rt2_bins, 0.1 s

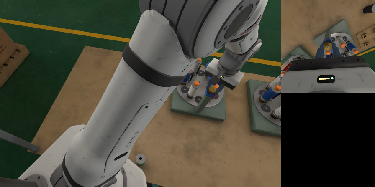R 569 -126 1043, 0 0 -100, 6 100 0, 27. Base. Camera 118 -116 1605, 40 31 -86, 60 -80 -1

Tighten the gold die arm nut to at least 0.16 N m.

0 128 128 128 128 128 128 155 128 128 128
